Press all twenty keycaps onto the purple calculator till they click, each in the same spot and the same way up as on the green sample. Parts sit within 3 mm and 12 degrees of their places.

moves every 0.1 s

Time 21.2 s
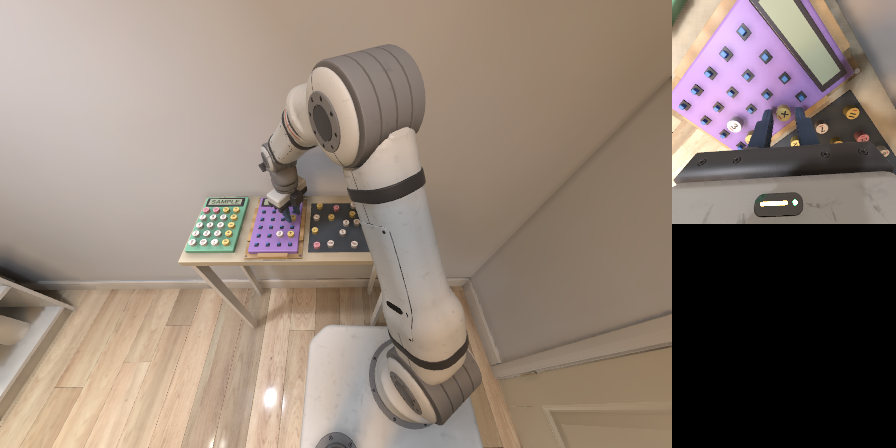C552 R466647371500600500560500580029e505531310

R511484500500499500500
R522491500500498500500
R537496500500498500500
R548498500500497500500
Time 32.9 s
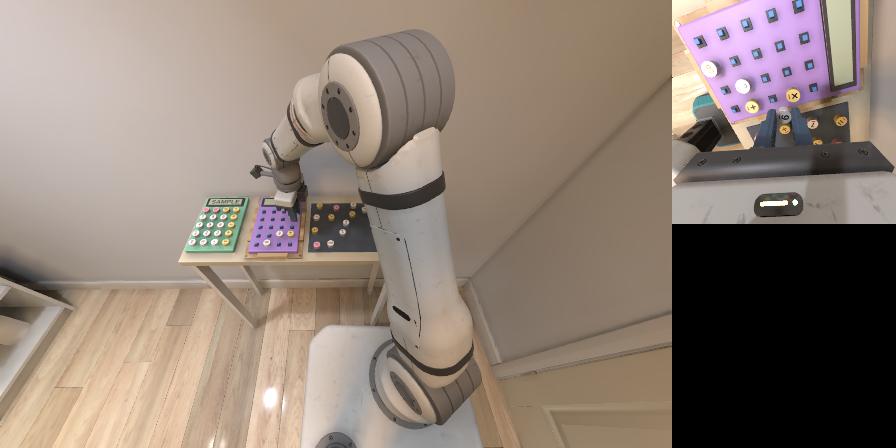C552 R467643367501600500510500599019e509527305

R464504513500462501500
R475505509500474501500
R484505506500484500500
R493503503501492500500
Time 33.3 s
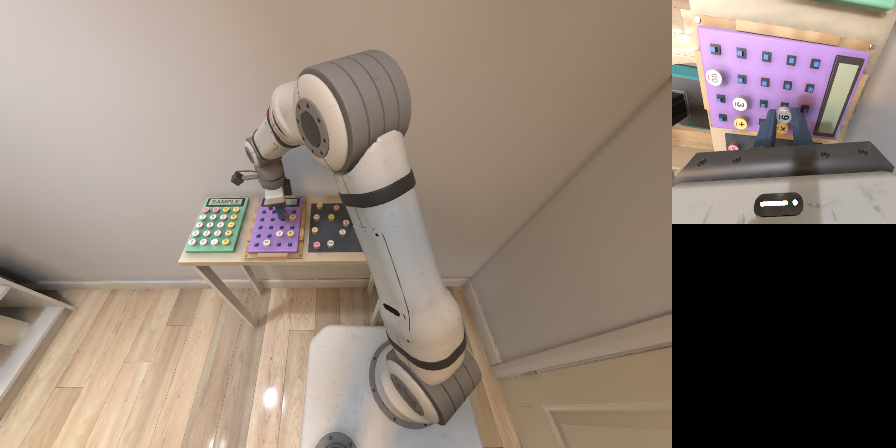C552 R457645371501600500476500597019e502532310

R498502501
hold
hold
R501504500
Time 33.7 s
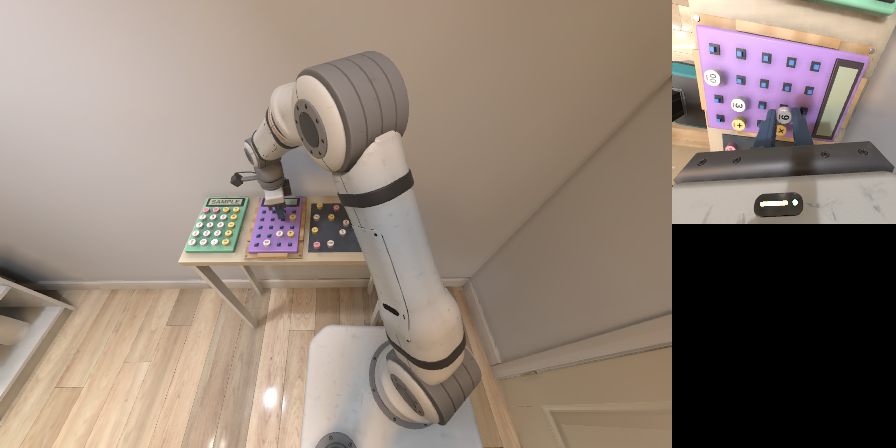C552 R457646371500600500475500597019e502533310

R502507499
R501509499
R500509500
R500510500
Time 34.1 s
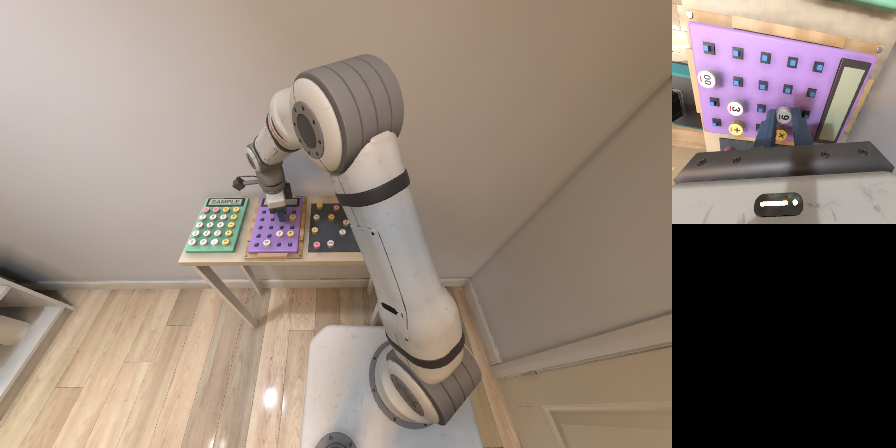C552 R457649371500600500475500597019e501534311

R501510500
R501507500
hold
hold
R501504500499500500510
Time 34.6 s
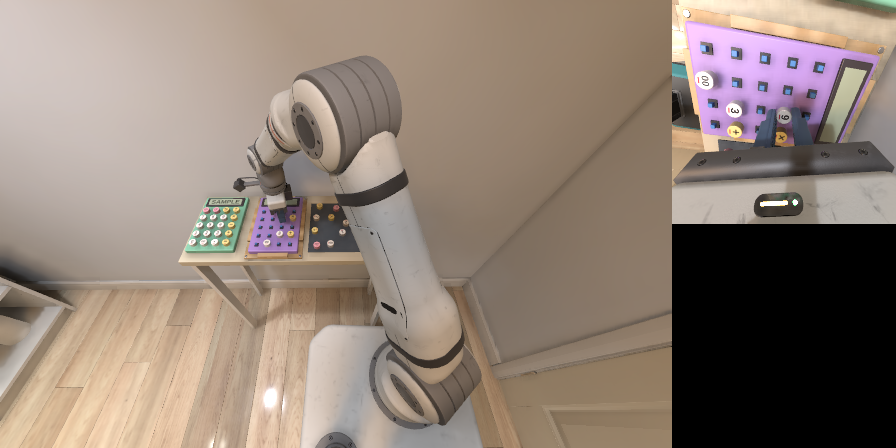C552 R457650371500600501475499597019e500534312

R501501500499500500509
hold
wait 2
R500499500
hold
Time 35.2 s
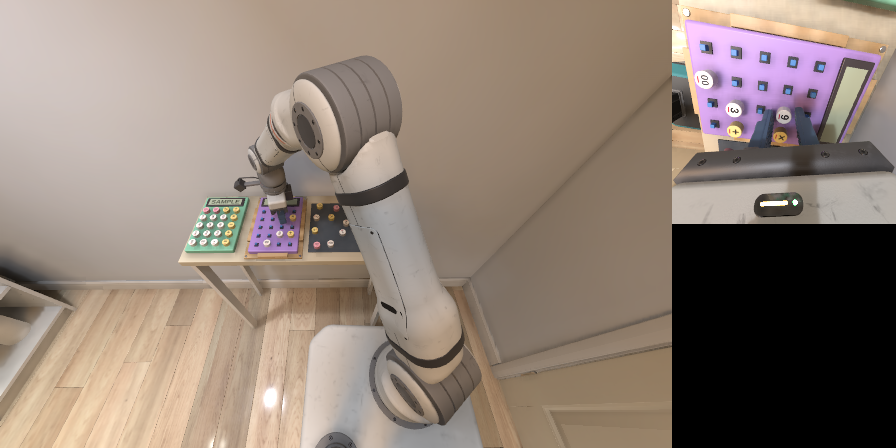C552 R457650371500600500475500597028e501534312

hold
R500491500
R502483499
R510483496
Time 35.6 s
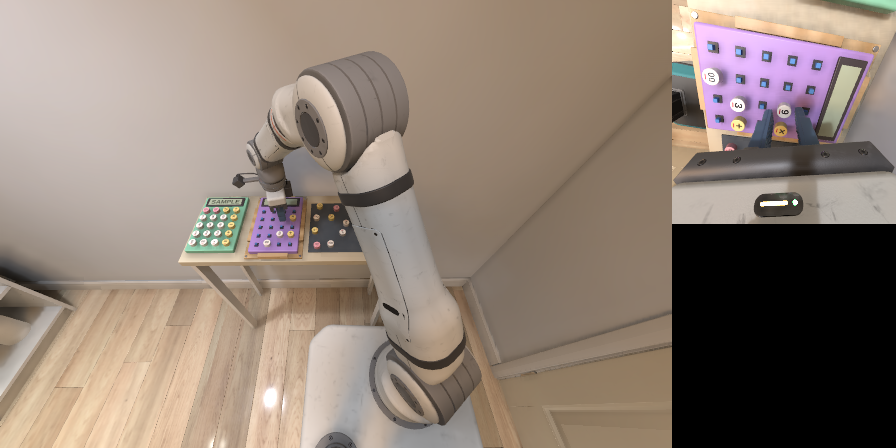C552 R458646371500600500475500597028e502533310

R521490493500499500500
R535497490500498500500
R544502487500497500500
R544510486
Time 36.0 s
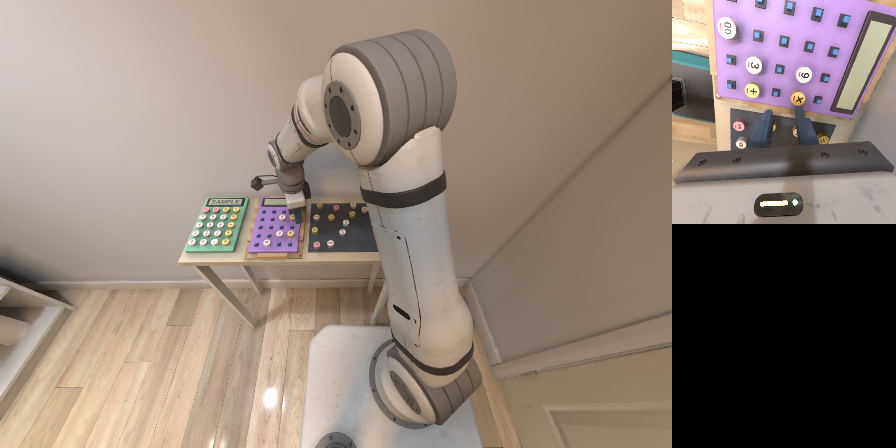C552 R473645366499600500472500596028e509527306

R537516488500498499500
R526516492500498499500
R516512495
R507507498
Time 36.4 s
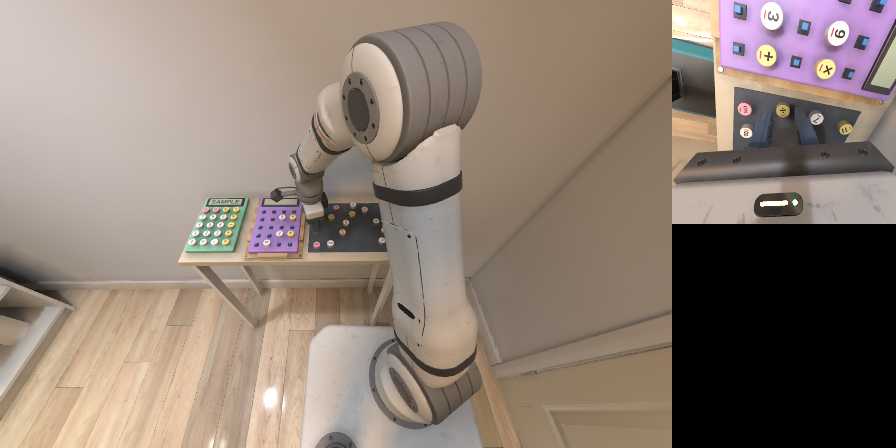C552 R482651363500600500470500595028e514526305

hold
R500500500
hold
R500500500
R500506500
R501511500
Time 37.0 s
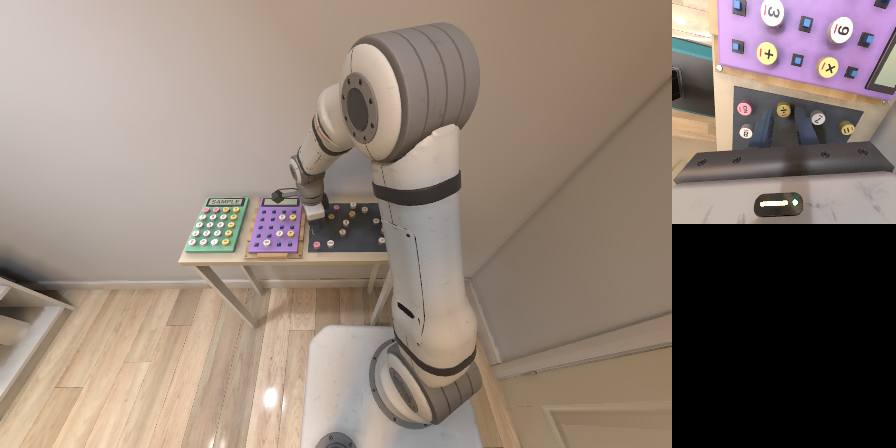C552 R483652363500600500470500595028e513526306

R501511500
R500507500
hold
R500501500
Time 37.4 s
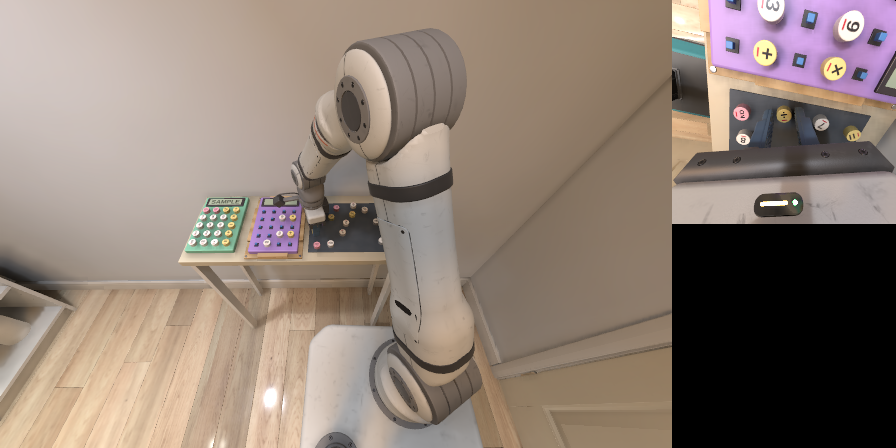C552 R483656363500600500470500595028e512528308

R500500500500500500481
hold
hold
hold
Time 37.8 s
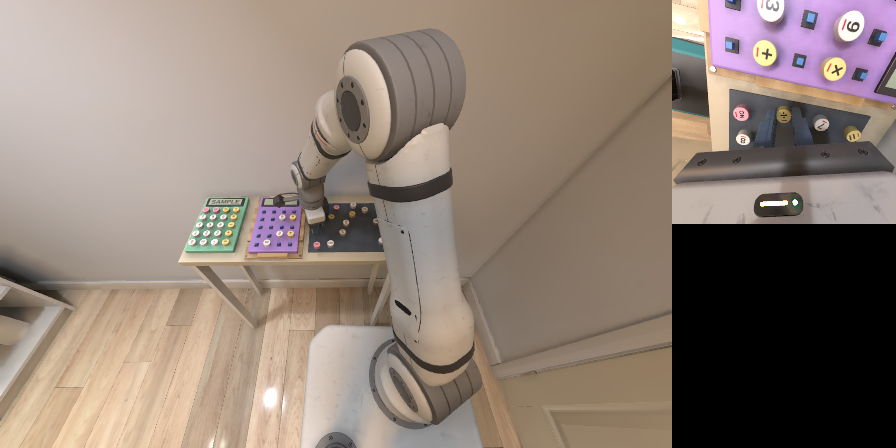C552 R483656363500600500470500595019e512528308

hold
hold
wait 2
R500491499
R500483500500501500500
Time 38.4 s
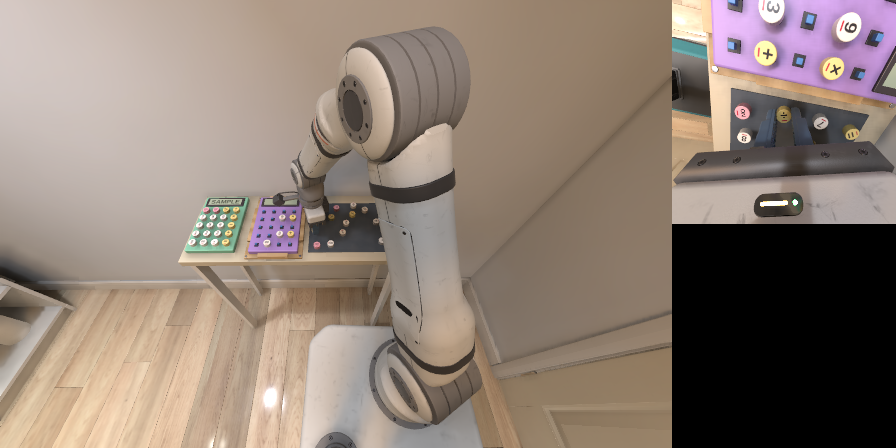C552 R483653362500600500470500596019e513527307

R497477502500509500500
R494476506500519500500
R490479509500531500500
R487484512500541500500
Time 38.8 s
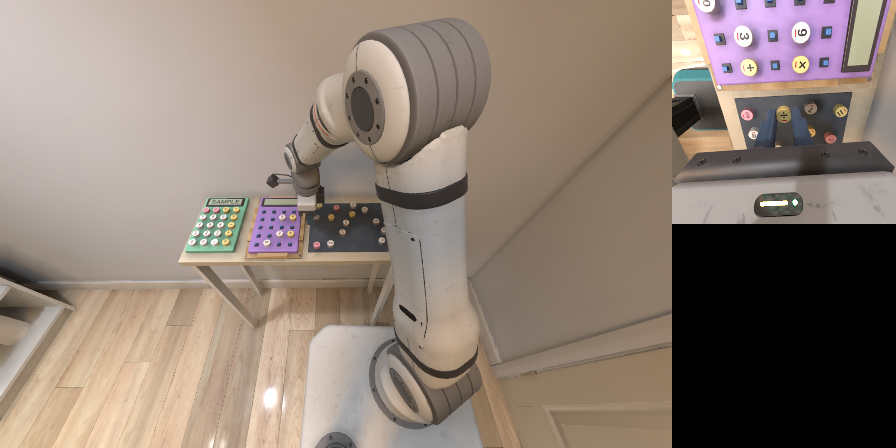C552 R481645365500600500496500600019e514525303

R484492514499546500500
R484497515499547501500
R484500515500548501500
R484500514500548500500
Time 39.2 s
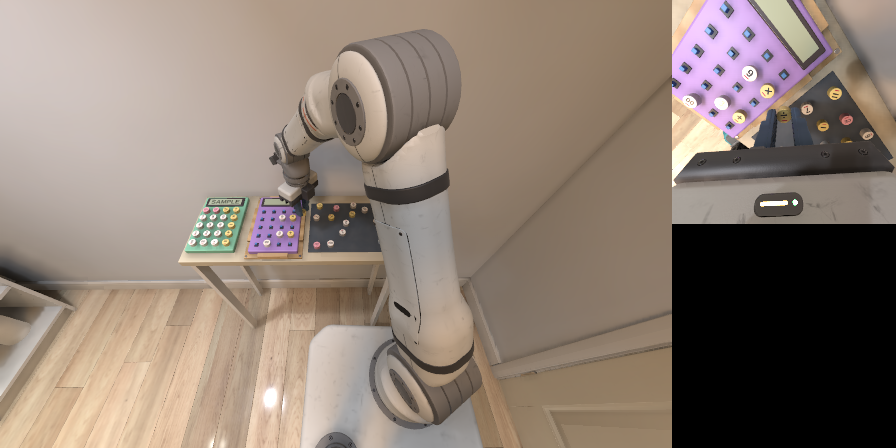C552 R473643372500600500567500575019e511528307

R484500514500548500500
R485500514500547501500
R487501512500542501500
R488503510500535500500
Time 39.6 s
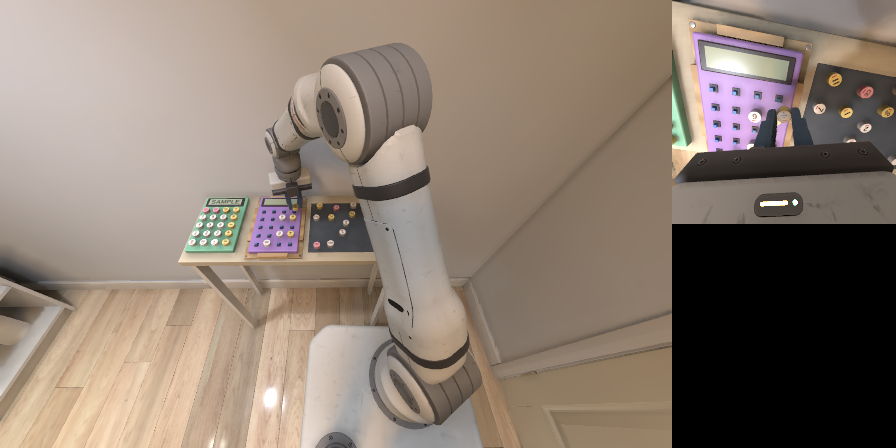C552 R467643377500600500598500520019e507531311

R492505507500525500500
R495505504500515500500
R498503502500507501500
hold
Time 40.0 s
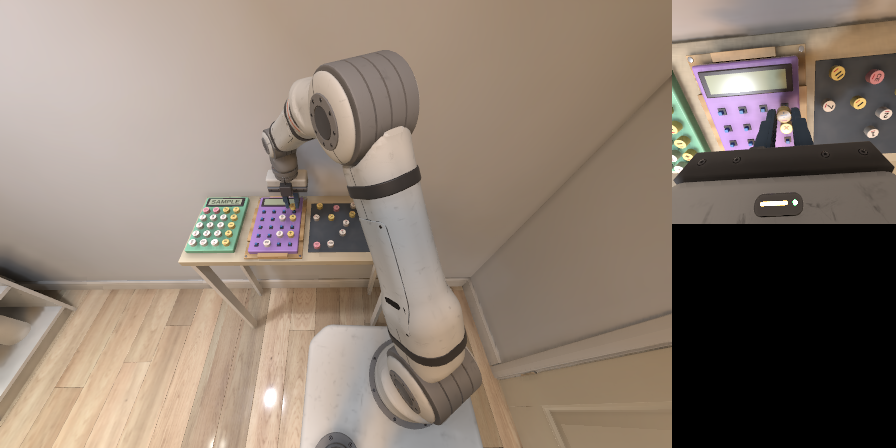C552 R465645379500600500600500500019e505533314

hold
hold
R501505500
R501509499
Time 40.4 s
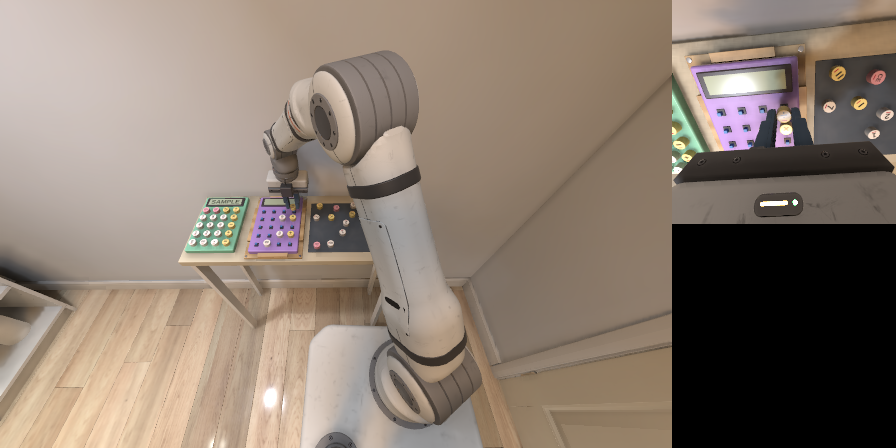C552 R466646379500600500600500500019e505534314

R501511499
R500510499
R500509500
R500509500
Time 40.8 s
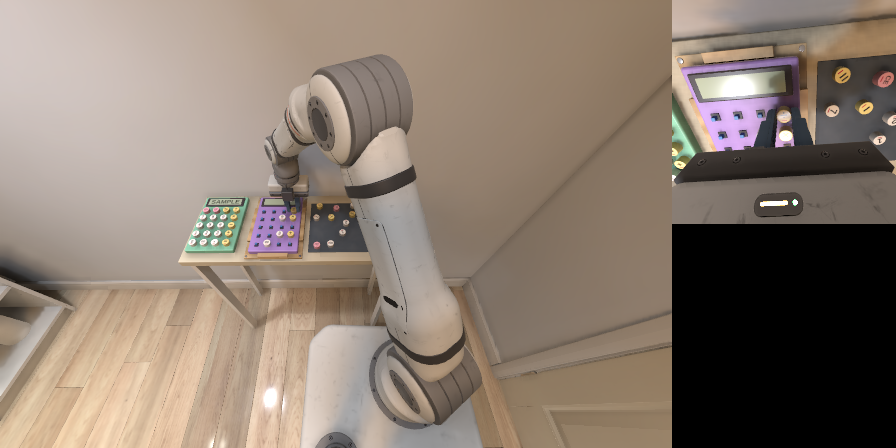C552 R466650379500600500600500501019e504535316

R500508500
hold
hold
R500504500500500499510
R500501500500500499509
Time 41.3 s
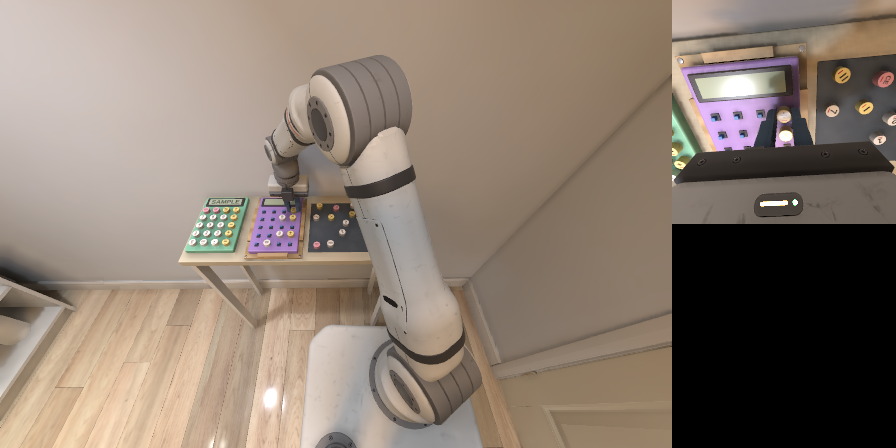C552 R465650379500600500600500501019e504535316

hold
R500500500
hold
hold
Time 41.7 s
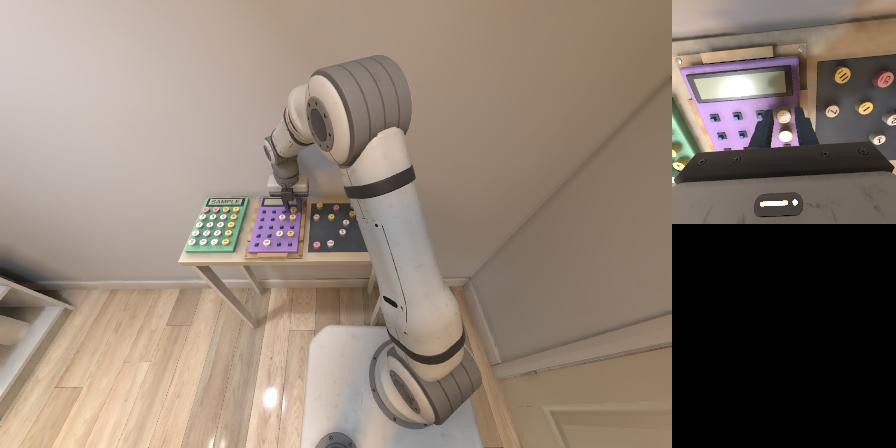C552 R466650379500600500600500501028e504535315

hold
hold
R500492499
R502484500
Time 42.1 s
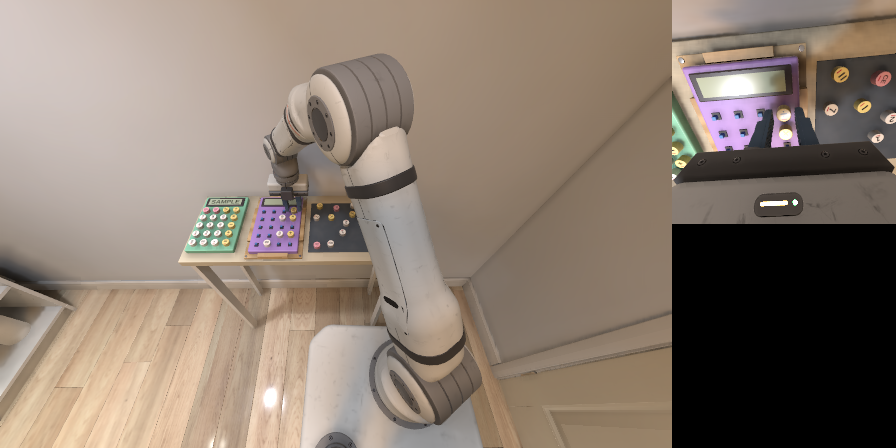C552 R466648379500600500600500501028e505535315

R510484502
R520491504
R532496507
R542498510500501500500
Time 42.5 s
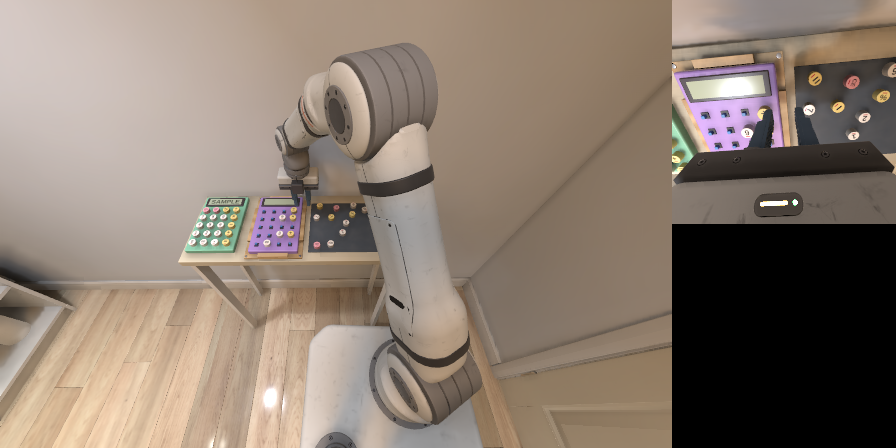C552 R476644381500600500600500500028e509532313

R548501511
R548504511500501500500
R543510509
R536515507
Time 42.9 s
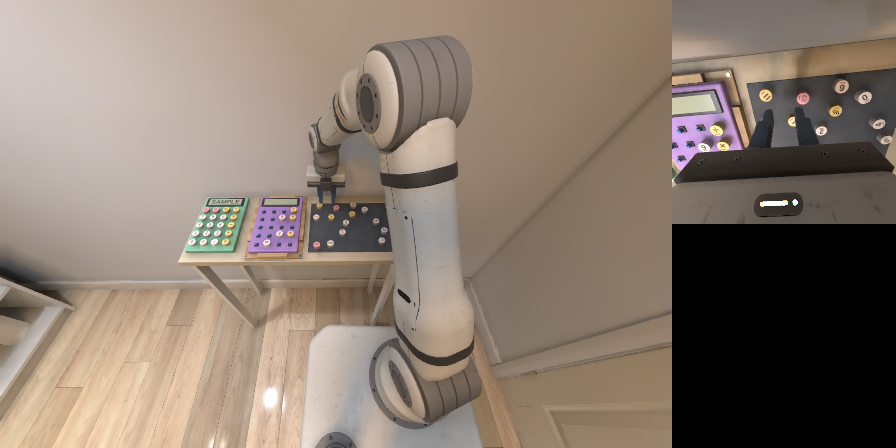C552 R494647385499600500600501499028e518530315

R525516505
R515513504
R507507502
hold
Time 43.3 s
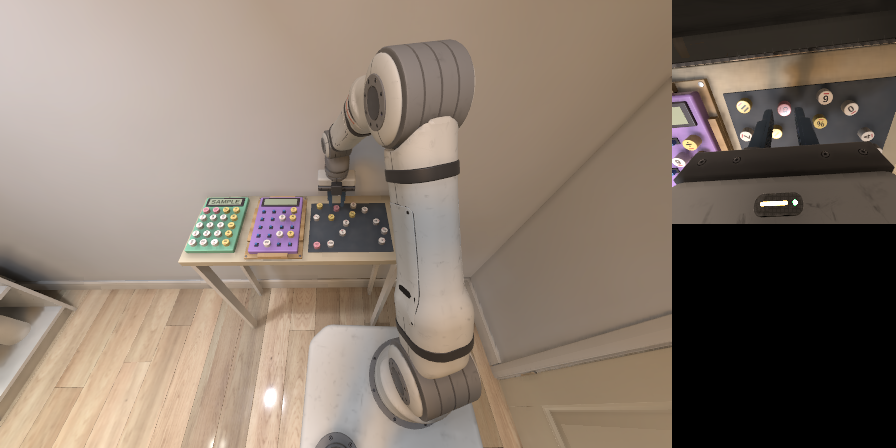C552 R500651386500600500600500499028e520532318

hold
hold
R500506500
R500512500
R500512500
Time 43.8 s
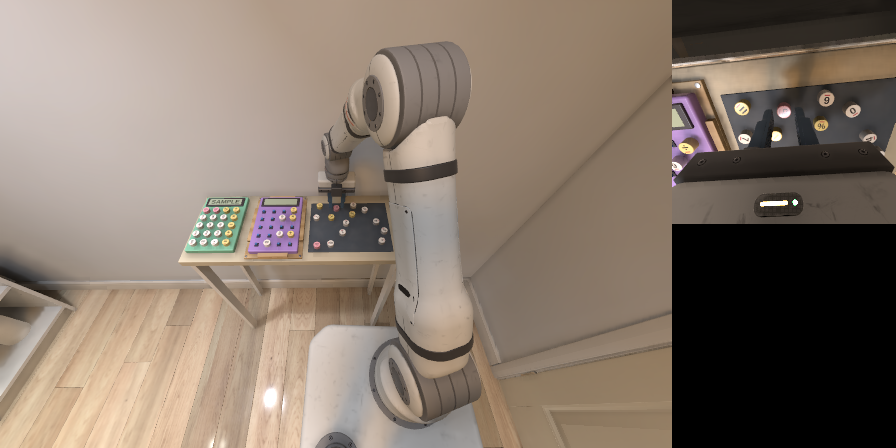C552 R500654386500600500600500499028e520533320

R500507499
R500503499
hold
hold
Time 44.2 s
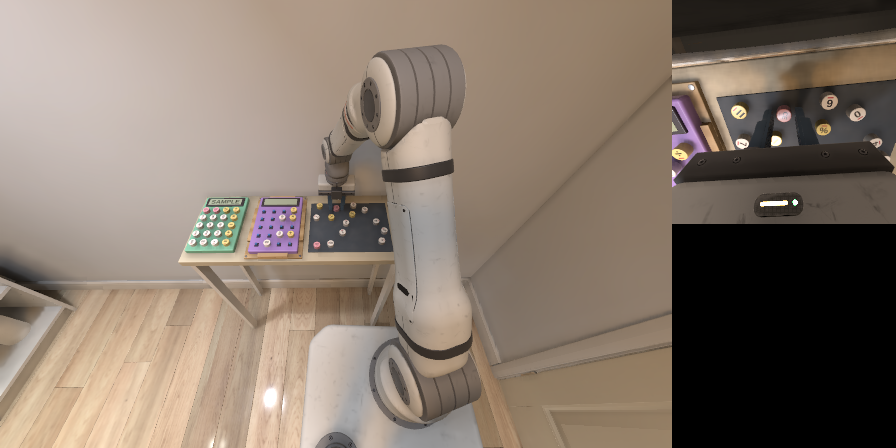C552 R500656386500600500600500499028e519534320

R500500500500501500481
hold
R500500500500500500500
hold
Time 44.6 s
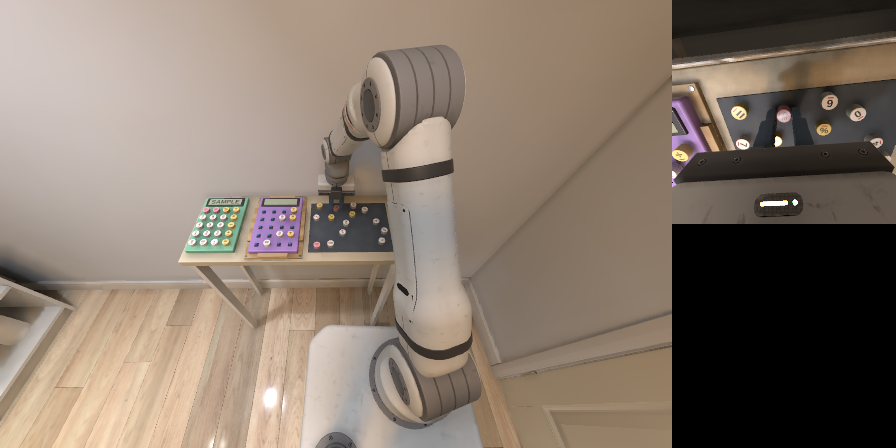C552 R500656386500600500600500499019e519534321

hold
hold
R500491500
R499482499500499500500
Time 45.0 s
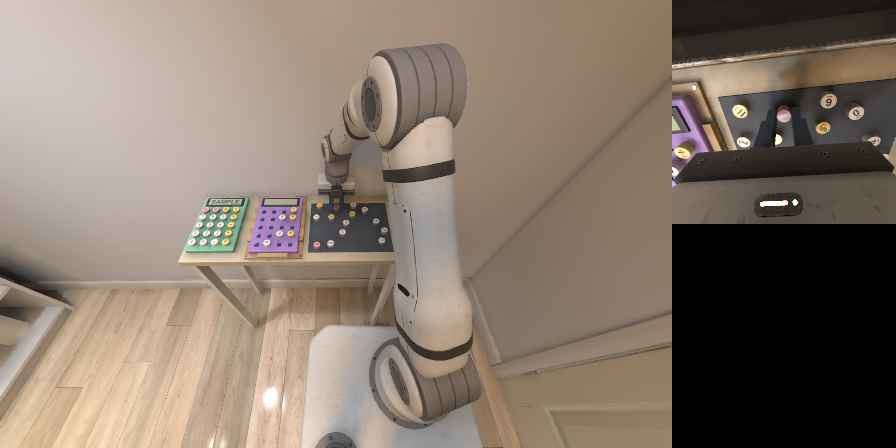C552 R500654386500600500600500499019e520533320

R491476498500491500500
R481476497500481500500
R469479496500469500500
R461483494500460500500
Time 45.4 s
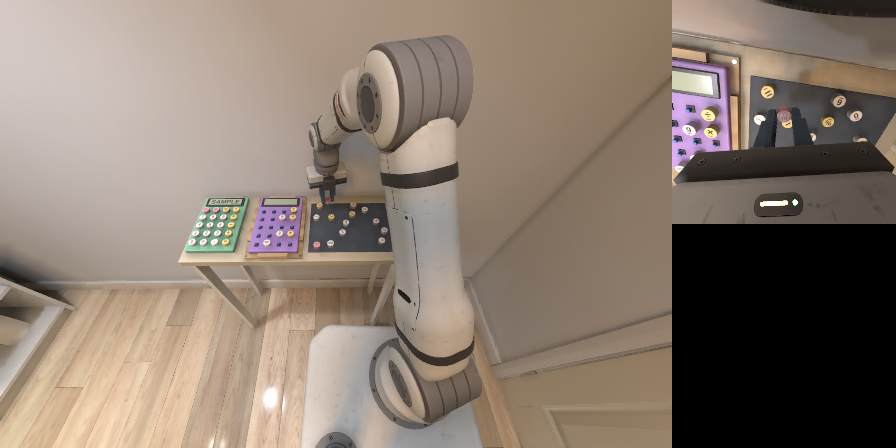C552 R491644385500600500595500532019e518530315

R456491493500455500500
R455497493500453500500
R455500493500453500500
R455500493500453500500
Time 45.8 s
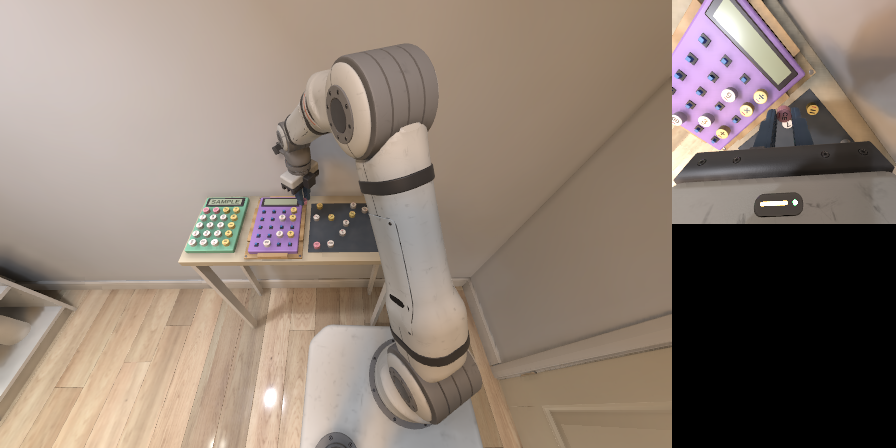C552 R472643382500600500554500584019e510532314

R454500493500453500500
R455500494500454500500
R461502494500459501500
R467503495501466501500
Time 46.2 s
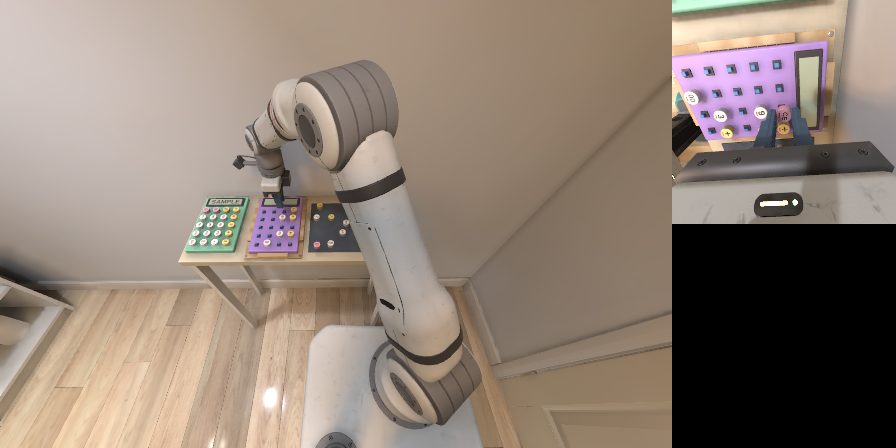C552 R456643380501600500500500600019e501536315

R478505496501476501500
R486506498500486500500
R494504499500494500500
R498502500500498500500
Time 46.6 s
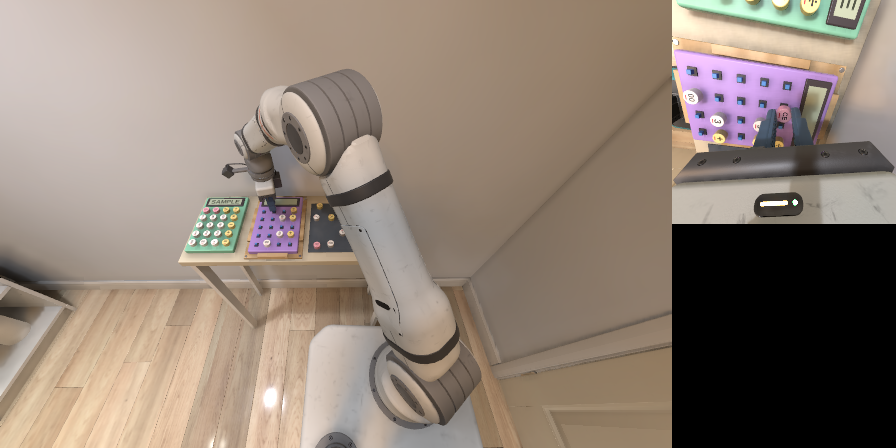C552 R449645379500600500475500597019e497538315

hold
hold
R500504500
R501507500
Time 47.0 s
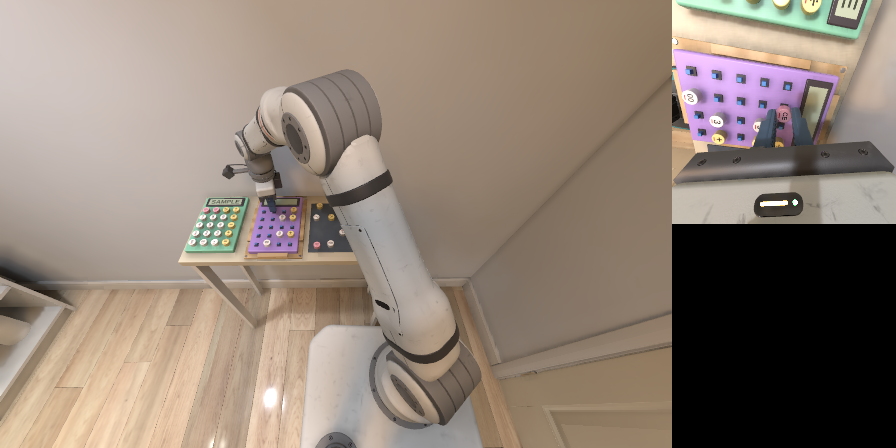C552 R449647379500600500475500597019e497539316

R501509500
R500509500
R500509500
R500510500
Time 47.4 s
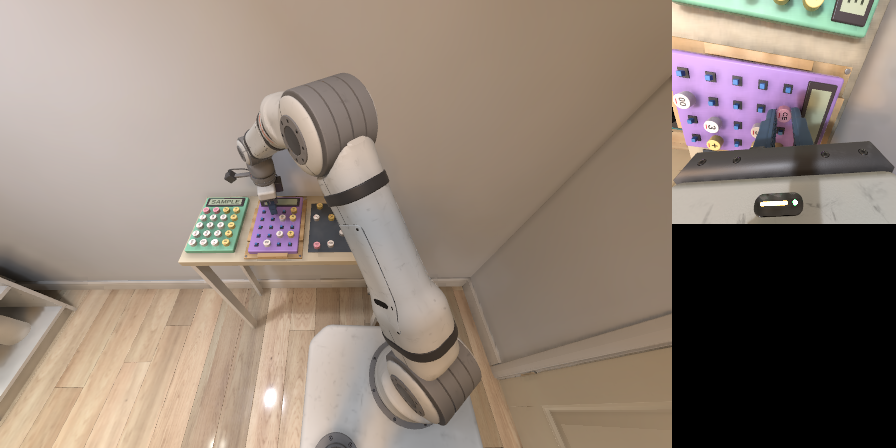C552 R449650379500600500475500597019e496540317

R500507500
R500507500
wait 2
R500504500500500500510
R500501500500500500509
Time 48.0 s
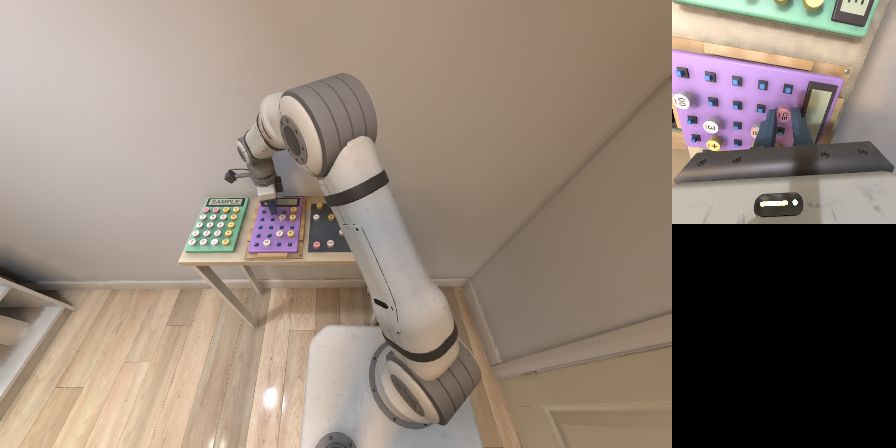C552 R449650379500600500475500597019e496540317

hold
R500500500
hold
hold
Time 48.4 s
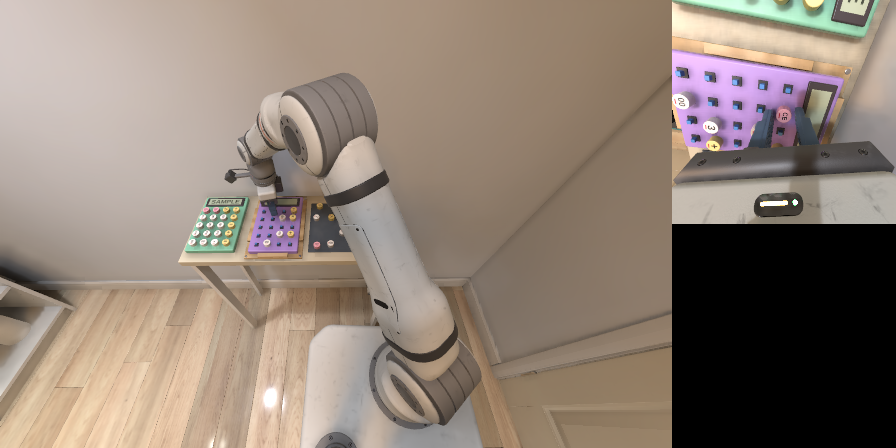C552 R449650379500600500475500597028e496540317

hold
hold
R500491500
R502484500
R513484501500501500500
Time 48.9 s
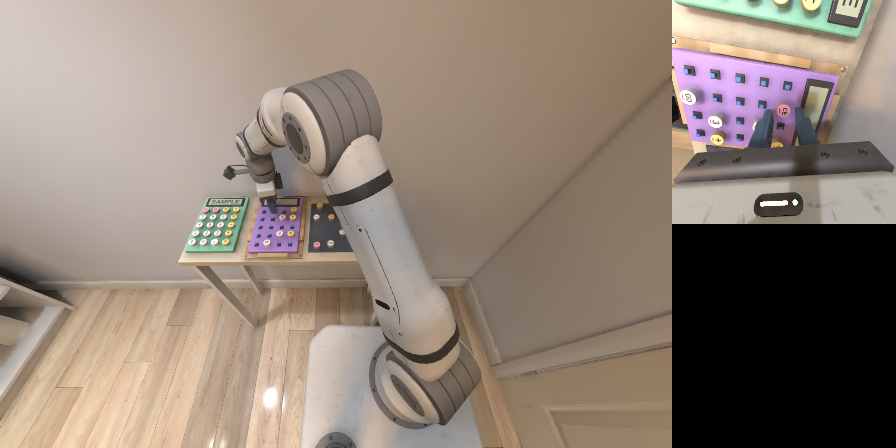C552 R450646379500600500475500597028e497539316

R527490502500503500500
R545495504500505500500
R557498505500507500500
R565500505500508500500
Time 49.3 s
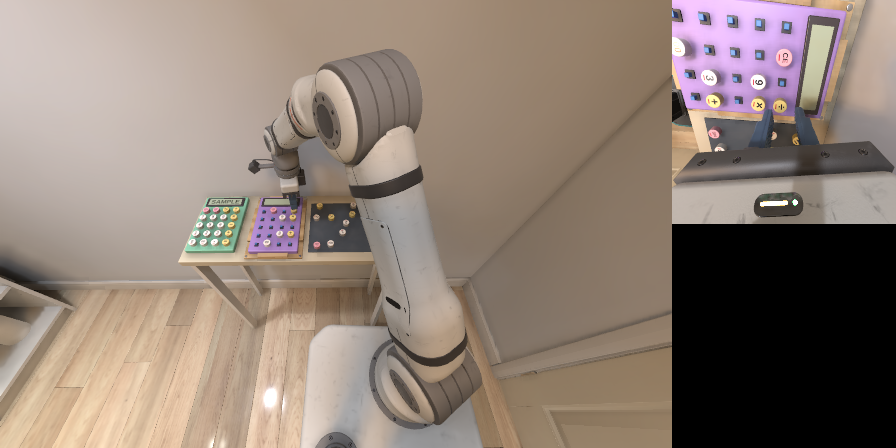C552 R470644381500600500483500599028e506533314

R566500504500508500500
R567499505500508499500
R567500505500508499500
R567502505500508499500
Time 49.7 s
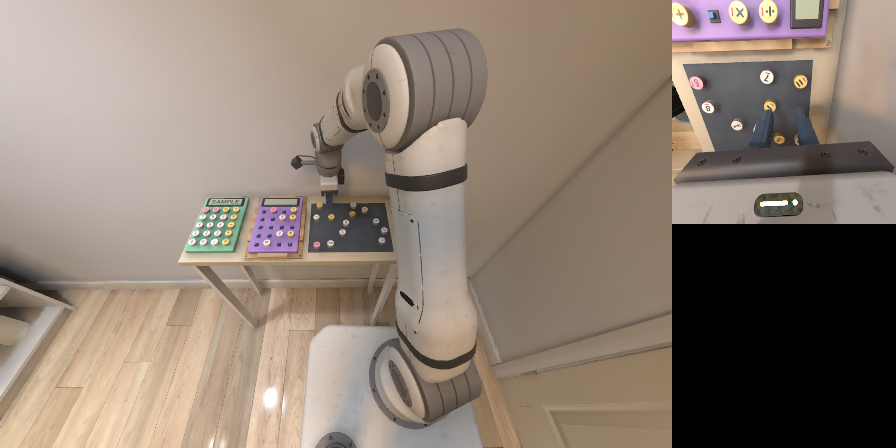C552 R498644382499600500495500600028e519528312

R566504505500508499500
R558510505500507499500
R548515504500506499500
R534516502500504499500
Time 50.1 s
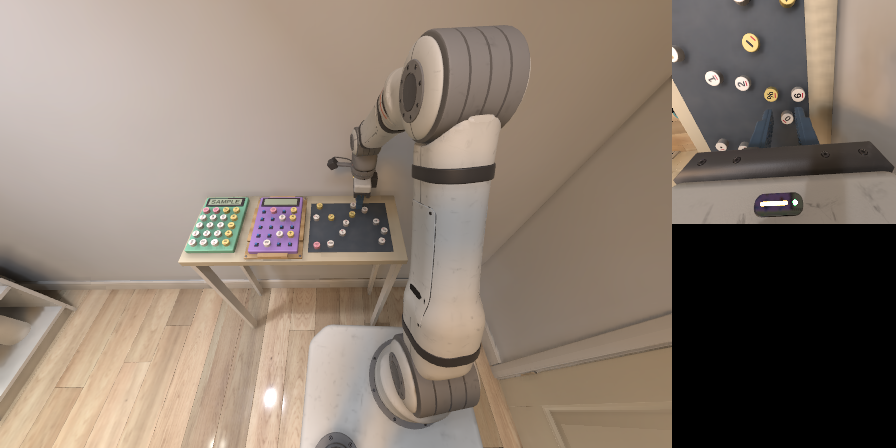C552 R520649383500600500505500600028e529528314

R521513502500502500500
R510507501
hold
hold
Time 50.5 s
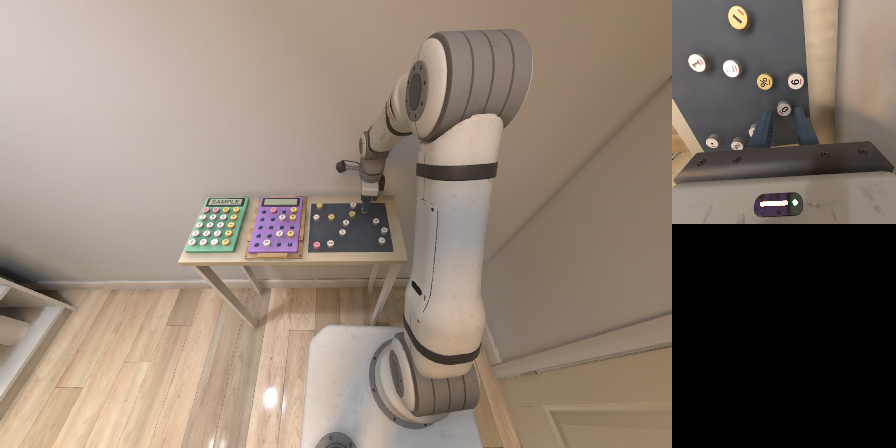C552 R524651384499600500506500600028e531529316

hold
R499507500
R499512500
R500512500
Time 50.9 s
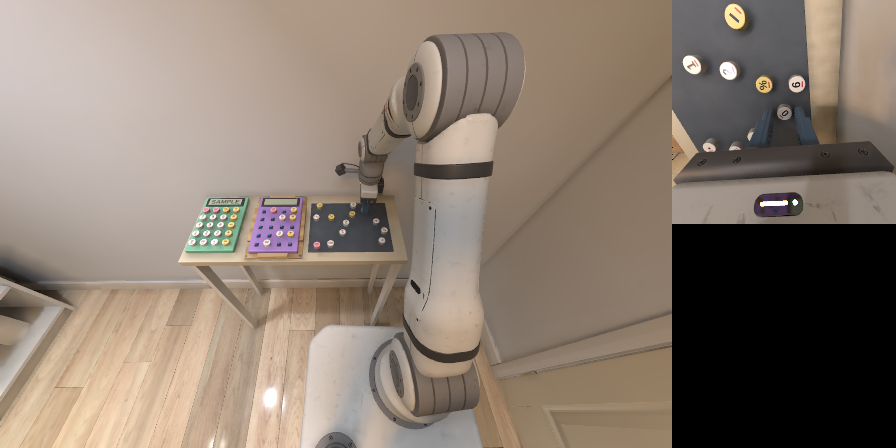C552 R524654384500600500506500600028e531530317

R500507500
R500503500
hold
R500500500500500499481
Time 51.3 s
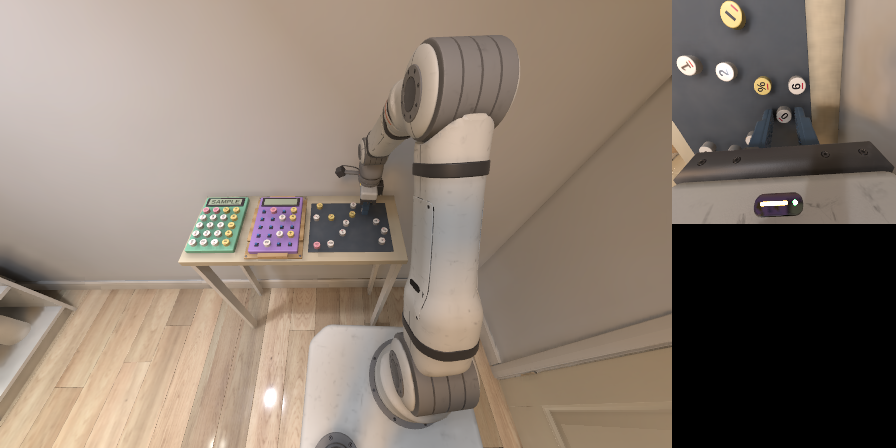C552 R524656384500600500506500600028e531531319

hold
hold
hold
hold
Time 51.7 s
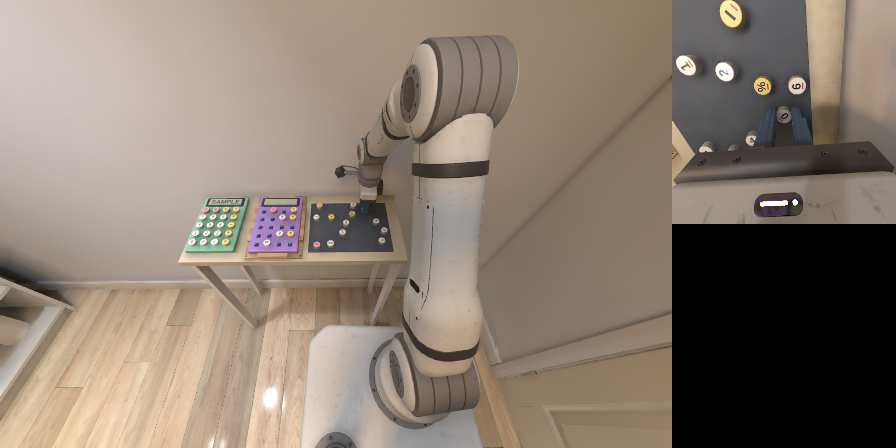C552 R524656384501600500506500600019e530531319

hold
hold
hold
R500491500
R498483499500501500500
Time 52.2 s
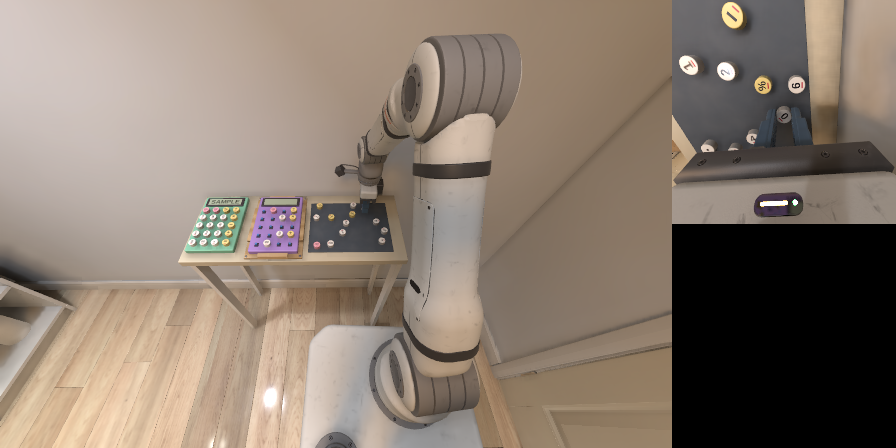C552 R524653384501600500506500600019e531530318

R488476494500503501500
R475476488500505501500
R458479481500509500500
R446484476500512500500
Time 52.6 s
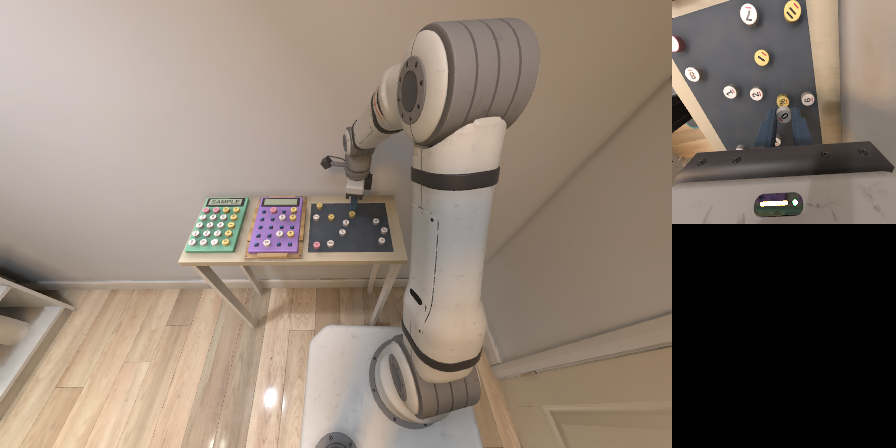C552 R514645379500600500513500599019e527526310

R439491473500513500500
R438497472499513501500
R437500471499514501500
R437501472499514501500
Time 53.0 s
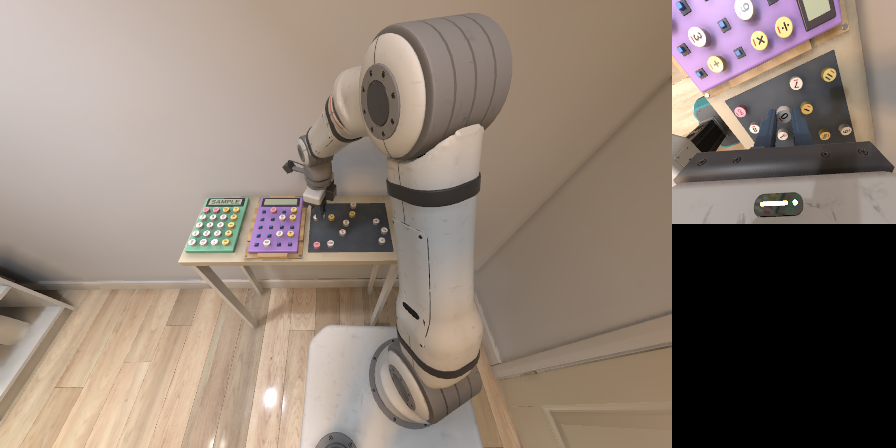C552 R485643367501600500535499594019e518524303

R437500471500514501500
R437500472500513501500
R437500471499513501500
R438501472499513501500
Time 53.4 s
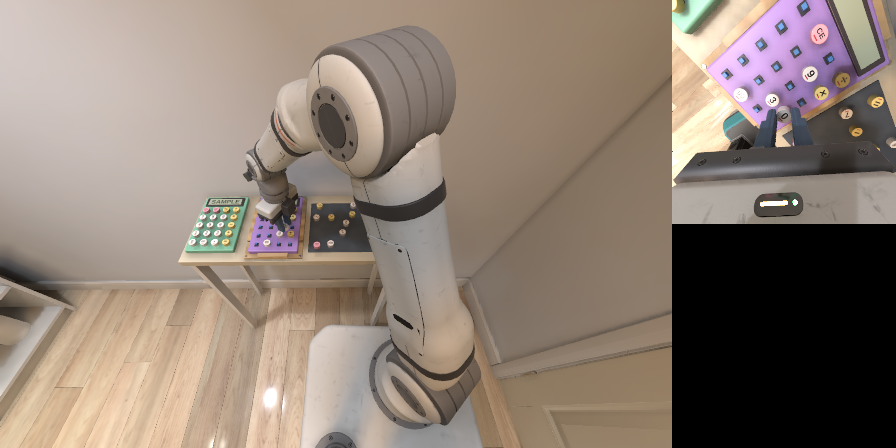C552 R459643355501600500552500585019e507526300

R445503475500512501500
R454504480500510501500
R468506486499507501500
R480506492499505501500
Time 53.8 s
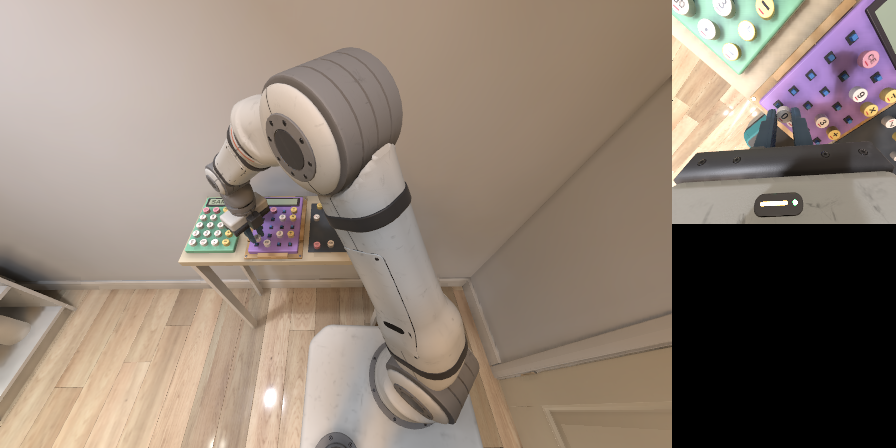C552 R443644348501600500562499578019e497529299

R491505496
hold
hold
hold
R501500500
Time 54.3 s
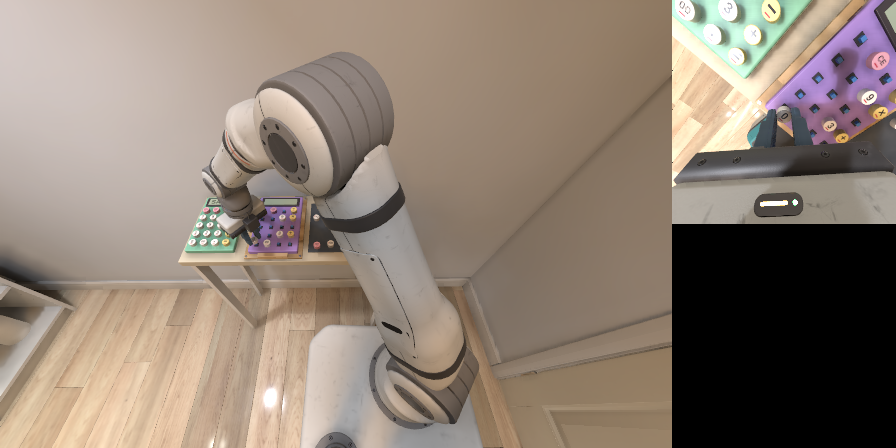C552 R441646347500600500564500577019e496530299

R502502500
R502504500
R501506500
R500508500
